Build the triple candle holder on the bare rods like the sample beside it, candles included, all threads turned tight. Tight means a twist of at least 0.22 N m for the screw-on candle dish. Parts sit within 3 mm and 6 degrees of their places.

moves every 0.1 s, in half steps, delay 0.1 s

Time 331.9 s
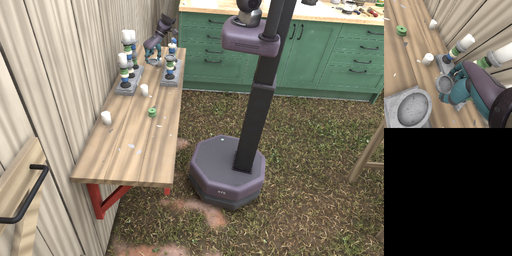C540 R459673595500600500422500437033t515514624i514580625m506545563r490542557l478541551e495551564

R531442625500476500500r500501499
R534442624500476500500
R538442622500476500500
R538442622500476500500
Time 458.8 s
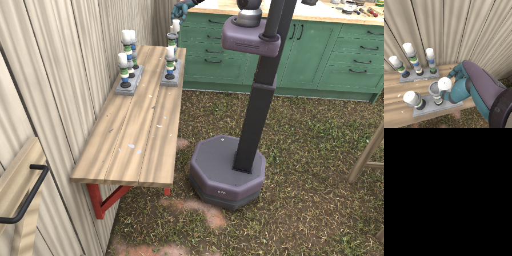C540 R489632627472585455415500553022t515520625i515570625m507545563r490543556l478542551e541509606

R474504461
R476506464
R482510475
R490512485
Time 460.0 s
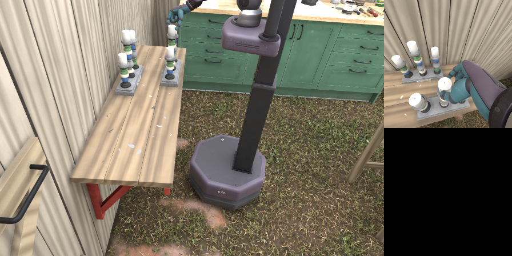C540 R483637620472585455415500553024t514519625i514571626m507545563r490543556l478542551e535512606

Rt501490500i501512500m500499505r500500503l500499504
Rt501494500i501509500m500498507r500499504l500499503
Rm500499508r500498507l501498506
R504496500i500501500m500500506r500499504l500499503
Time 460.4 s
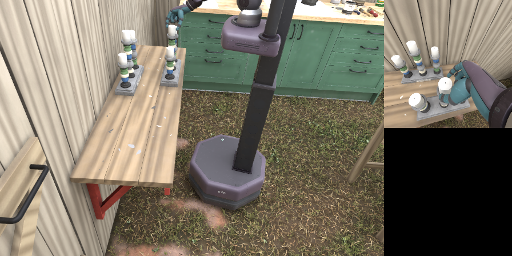C540 R483637620472585455415500553036t515511625i515581626m507544567r490542558l478541553e535512606

R507486506m500500505r500501504l500500503
R513474517r500500502l500500502
R521466537r500500502
R530464555
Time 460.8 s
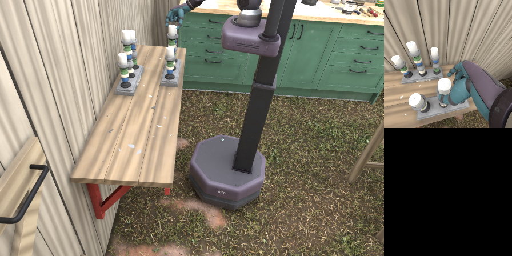C540 R484634622472585455415500553037t515511625i515582626m507543574r490541564l478540558e538510605

R537468569r500499501l501500501
R539474575r500499501
R537476574r500499501
R533474569
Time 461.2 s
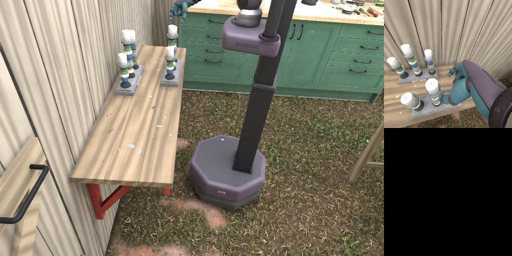C540 R490629633472585455415500553037t515511625i515582626m507543574r490540565l479539559e542509607

R534470573
R536466578
R533470571
R527476554
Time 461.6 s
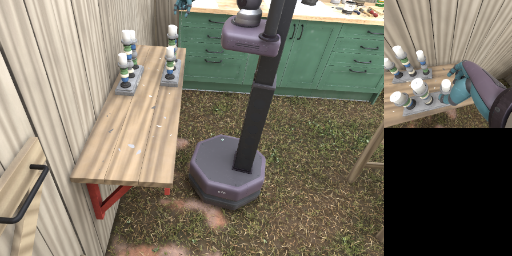C540 R495625645472585455415500553037t515511625i515582626m507543574r490540566l479540559e544509609

R516486530
hold
R503498503
hold
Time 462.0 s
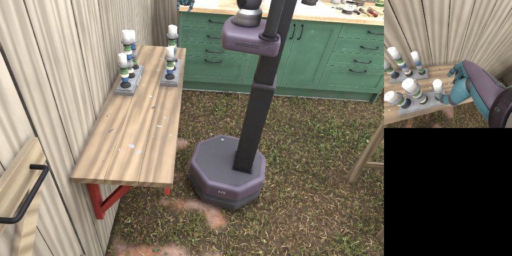C540 R498622652472585455415500553037t515511625i515582626m507543574r490540566l479540559e545510611

hold
hold
hold
hold
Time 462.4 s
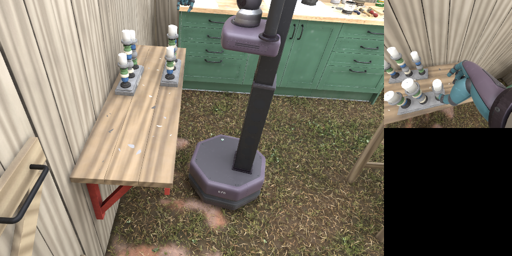C540 R498622652472585455415500553037t515511625i515582626m507543574r490540566l479540559e545510611

hold
hold
hold
hold
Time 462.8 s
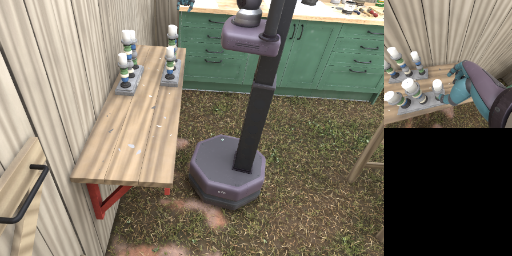C540 R498622652472585455415500553037t515511625i515582626m507543574r490540566l479540559e545510611

done
